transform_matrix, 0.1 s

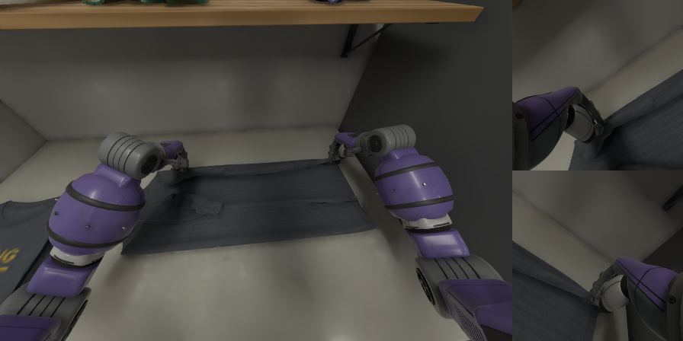R 584 -333 853, 14 0 -99, 99 0 14, 0, tips 17 44 122, 24 56 125, 4 52 124, -12 50 122. L 548 181 891, 14 0 -99, -99 0 -14, 0, tips 15 -45 121, 20 -59 125, 4 -56 124, -12 -54 122. Base. Head -6 49. Camera 172 -8 1285, 66 -6 -75, -10 -100 0
right matrix: 0.001 0.990 0.138 0.584 1.000 0.000 -0.004 -0.333 -0.004 0.138 -0.990 0.853; gripper: 0.000; thumb: 0.017 0.044 0.122; index: 0.024 0.056 0.125; middle: 0.004 0.052 0.124; ring: -0.012 0.050 0.122
left matrix: 0.003 -0.991 0.135 0.548 -1.000 -0.003 0.000 0.181 0.000 -0.135 -0.991 0.891; gripper: 0.000; thumb: 0.015 -0.045 0.121; index: 0.020 -0.059 0.125; middle: 0.004 -0.056 0.124; ring: -0.012 -0.054 0.122
base: 0.000 0.000 0.000
head: -0.099 0.851

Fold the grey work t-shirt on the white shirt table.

right matrix: 0.002 0.989 0.145 0.575 1.000 -0.001 -0.005 -0.333 -0.004 0.145 -0.989 0.847; thumb: 0.019 0.067 0.110; index: 0.019 0.039 0.118; middle: 0.004 0.047 0.121
left matrix: 0.002 -0.990 0.143 0.529 -1.000 -0.003 -0.001 0.181 0.002 -0.143 -0.990 0.878; thumb: 0.018 -0.066 0.110; index: 0.020 -0.042 0.118; middle: 0.004 -0.052 0.121; ring: -0.012 -0.055 0.122
